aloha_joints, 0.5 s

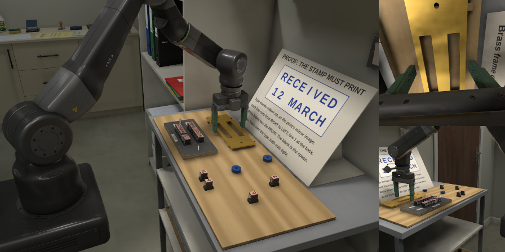R joints -19 54 70 0 56 -65, 640 130 34, 0 0 -100, 100 -10 0, 94. Torso joints 485. Base. Camera 108 -727 554, 36 81 -46, 91 -41 0
[-0.332, 0.938, 1.221, -0.004, 0.981, -1.137, 0.85, 0.485, 0.000, 0.000, 0.000]

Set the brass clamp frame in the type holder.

[-0.330, 0.952, 1.220, -0.004, 0.968, -1.138, 0.49, 0.485, 0.000, 0.000, 0.000]
